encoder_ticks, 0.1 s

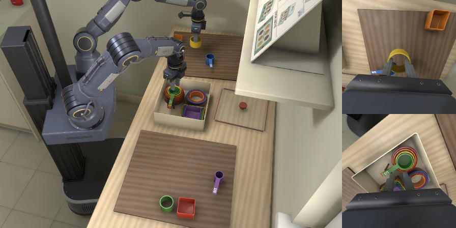R joints -16 41 13 92 -31 61 90, 474 -38 123, 1 0 -100, 71 70 1, 25. L joints 4 50 -1 53 -20 76 -16, 624 293 133, 0 0 -100, 29 96 0, 33. Torso joints 534. Base. Camera 351 -1082 1143, 6 65 -76, 100 -10 0
1866,2513,2195,3090,1700,2740,3070,25,2092,2616,2036,2654,1822,2911,1861,33,534,0,0,2048

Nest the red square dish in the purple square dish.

1944,2466,2213,3129,1688,2738,2986,29,2058,2608,2036,2682,1821,2905,1900,36,534,0,0,2048
